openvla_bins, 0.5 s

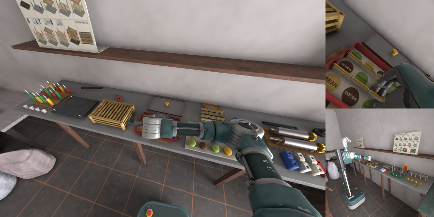R -31 110 617, 1 63 78, 20 -76 62, 11, tips 15 34 124, 24 60 125, 7 60 125, -10 40 61, -22 40 55. Base. Head 9 46. Camera 542, 0 -70 -72

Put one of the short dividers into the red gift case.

155 100 116 127 129 129 32 128 127 128 128 128 128 128 128 128 128 128 130 128 128 129 128 128 128 128 128
